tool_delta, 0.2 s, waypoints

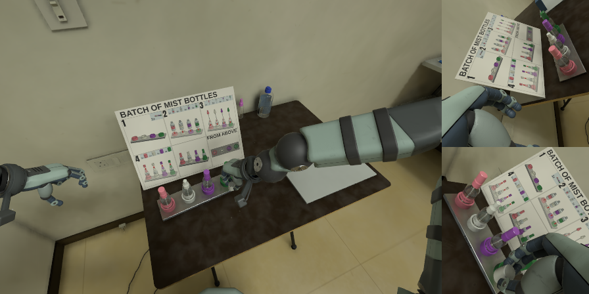R 34 507 305, 1 100 -2, -66 2 75, 13, tips 12 26 104, 20 52 106, 5 51 105, -9 36 47. L -381 450 247, -1 100 -1, -50 -1 -87, 49, tips 12 -8 104, 20 -70 105, 5 -70 105, -8 -34 55. Base. Head 0 48. Camera 660, 0 74 67, 100 0 0

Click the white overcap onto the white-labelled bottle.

R543550499499499504487t500511497i499494498m500496498 L500500500500500500501t500500500i500500500m500500500r500500499 B500500500
